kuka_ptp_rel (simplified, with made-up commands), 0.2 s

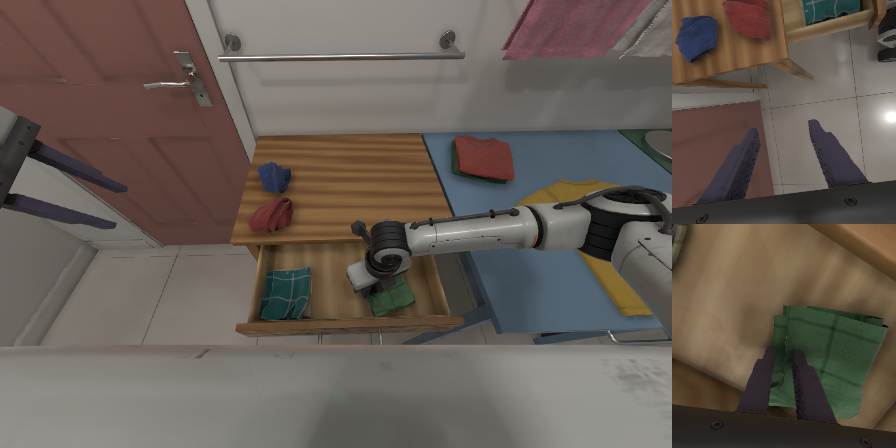R joints 67 30 -105 112 61 -74 -114, 328 -90 730, -1 1 -100, 39 -92 -1, 22. L joints 68 94 -56 118 100 -82 -65, 392 403 1012, 26 -17 -95, -97 -3 -26, 60. Torso joints 368. Base. Head 0 56. Camera 141 0 1324, 56 0 -83, 0 -100 0

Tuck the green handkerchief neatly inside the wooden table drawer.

R: PTP_REL {A1 -0.13, A2 -0.47, A3 0.00, A4 0.09, A5 -0.16, A6 -0.23, A7 0.55}
